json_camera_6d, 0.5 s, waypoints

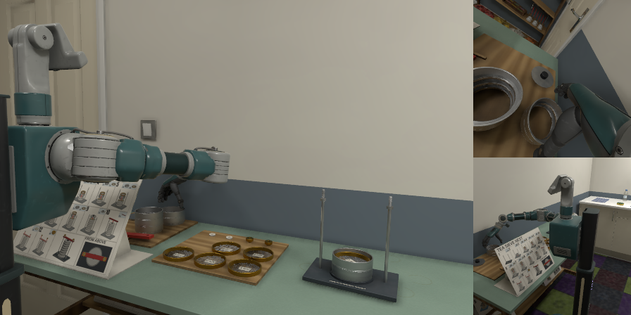R -274 192 1360, -3 99 11, -76 -9 65, 96, tips 15 -21 118, 21 114 119, 4 115 121, -12 116 116, -28 112 97. Base. Camera 416, 2 -100 -10
{"arm": {"position": [-0.274, 0.192, 1.360], "rotation": [-0.652, 0.062, -0.755, -0.757, -0.093, 0.646], "gripper": 0.096, "thumb": [0.015, -0.021, 0.118], "index": [0.021, 0.114, 0.119], "middle": [0.004, 0.115, 0.121], "ring": [-0.012, 0.116, 0.116], "little": [-0.028, 0.112, 0.097]}, "base": [0.000, 0.000, 0.000]}

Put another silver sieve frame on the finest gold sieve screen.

{"arm": {"position": [-0.273, 0.224, 1.364], "rotation": [-0.653, 0.062, -0.755, -0.757, -0.094, 0.647], "gripper": 0.096, "thumb": [0.015, -0.015, 0.121], "index": [0.021, 0.107, 0.123], "middle": [0.004, 0.110, 0.124], "ring": [-0.012, 0.110, 0.120], "little": [-0.028, 0.108, 0.100]}, "base": [0.000, 0.000, 0.000]}
